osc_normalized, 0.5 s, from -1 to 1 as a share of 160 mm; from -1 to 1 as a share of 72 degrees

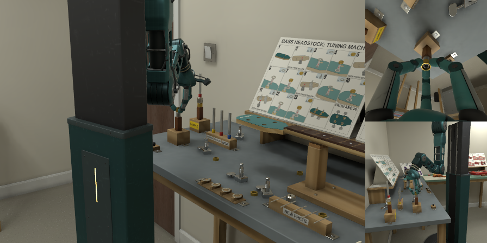R 361 159 979, -5 14 -99, -100 0 5, 16, tips 0 -17 152, 15 8 152, -14 8 152. Base. Camera -857 -884 1362, 74 62 -26, 64 -77 0

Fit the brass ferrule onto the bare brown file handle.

[-0.007, 0.010, -0.031, -0.031, -0.016, 0.001, 0.98, 0.000, 0.000, 0.000, 0.000, 0.000, 0.000, 0.000, 0.000, 0.000, 0.000, 0.000, 0.000]
